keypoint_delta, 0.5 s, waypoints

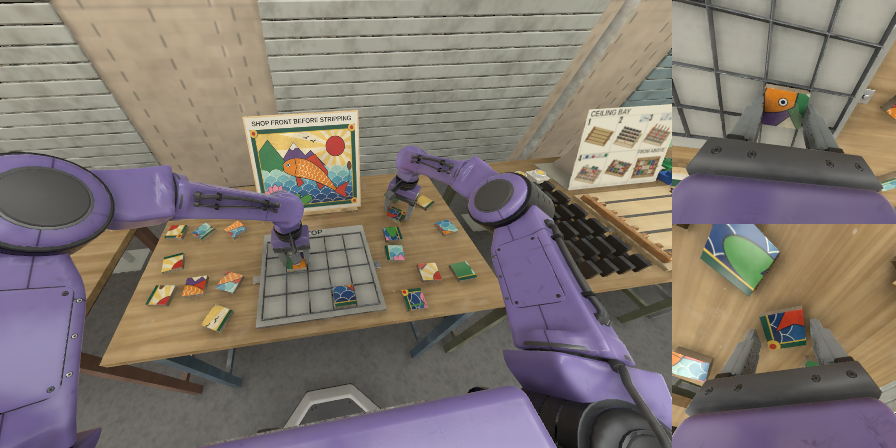R 223 578 574, 0 100 0, -83 0 56, 70. L -118 565 361, 0 100 0, -99 0 -14, 55. Base. Camera 605, 0 75 66, 100 0 0

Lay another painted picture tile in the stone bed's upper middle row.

R500506500 L501508502507500501489500499 B500500500
